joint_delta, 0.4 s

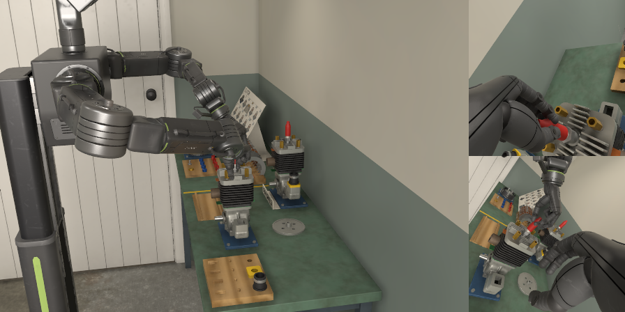R joints 94 78 -110 114 134 -35 -63, 443 -226 311, 11 29 -95, 36 88 31, 30, tips 13 18 104, 20 61 105, 5 61 105, -8 33 56, -18 33 50. L joints 88 31 -101 112 53 -58 59, 484 -2 282, -1 1 -100, -82 57 2, 6, tips 12 -28 103, 18 -43 104, 4 -51 104, -8 -36 47, -18 -35 43. Torso joints 851. Base. Camera 248 -1393 776, 16 93 -34, 98 -17 -2

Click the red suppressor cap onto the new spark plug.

R505499499507490503513501t499500500i500500500m500500500r500500499l500500500 L491506493497493506499494t507463478i497517491m500520490r500501501l500501501 B500500500
